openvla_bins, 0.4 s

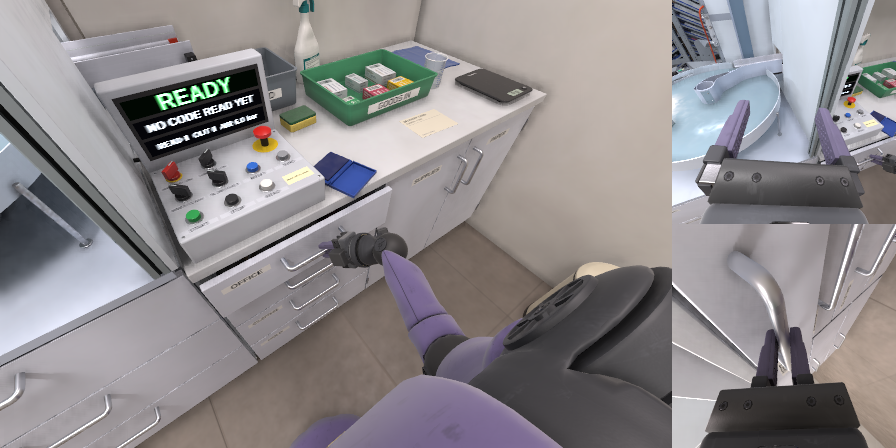R -23 59 635, -69 6 73, 37 89 27, 12. L -360 -40 42, -30 -69 66, 94 -11 31, 68. Camera 1212, 0 -64 -77

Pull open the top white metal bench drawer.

167 169 93 128 128 128 0 129 129 127 128 128 128 255
